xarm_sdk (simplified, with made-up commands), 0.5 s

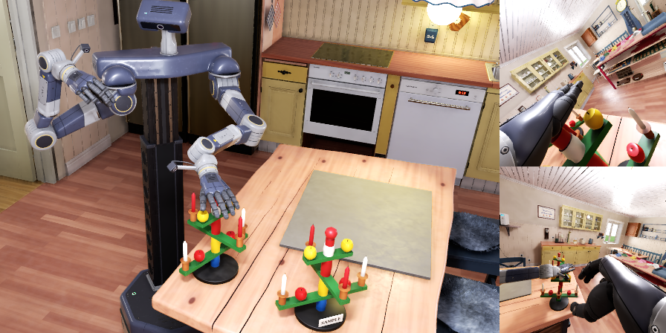R 334 -303 474, 35 58 -74, 90 0 43, 46, tips 15 16 125, 23 77 126, 6 78 126, -10 40 66, -21 39 59. L 719 -103 219, 46 -4 -89, -88 11 -46, 29, tips 55 -104 74, 27 -144 97, 5 -153 102, -18 -145 97, -40 -123 85. Base. Camera 1888 -604 1063, -79 41 -46, 44 90 4
right.set_servo_cartesian([333.7, -303.0, 473.7, 150.1, -31.4, 106.7])
right.set_gripper_position(408)
right.move_thumb(15.1, 16.4, 124.7)
right.move_index(23.4, 77.3, 125.6)
right.move_middle(6.2, 77.7, 125.7)
right.move_ring(-9.8, 40.3, 65.9)
right.move_little(-21.2, 38.9, 59.3)
left.set_servo_cartesian([719.4, -103.5, 219.3, -152.6, 1.0, -96.8])
left.set_gripper_position(261)
left.move_thumb(55.3, -104.0, 74.3)
left.move_index(26.6, -143.5, 97.0)
left.move_middle(4.5, -153.3, 102.3)
left.move_ring(-17.8, -144.7, 97.5)
left.move_little(-39.8, -122.9, 85.4)
base.move(0.0, 0.0, 0.0)

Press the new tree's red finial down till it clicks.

right.set_servo_cartesian([335.8, -303.4, 473.0, 150.3, -31.4, 106.6])
right.set_gripper_position(409)
right.move_thumb(15.2, 16.2, 124.7)
right.move_middle(6.2, 77.3, 125.7)
right.move_ring(-9.9, 40.8, 65.4)
right.move_little(-21.0, 39.6, 58.5)
left.set_servo_cartesian([720.9, -103.0, 200.5, -152.9, 0.8, -96.8])
left.set_gripper_position(262)
left.move_thumb(55.6, -103.8, 74.3)
left.move_index(26.6, -143.6, 96.9)
left.move_middle(4.7, -153.5, 102.1)
left.move_ring(-17.6, -144.5, 97.6)
left.move_little(-39.8, -123.0, 85.2)
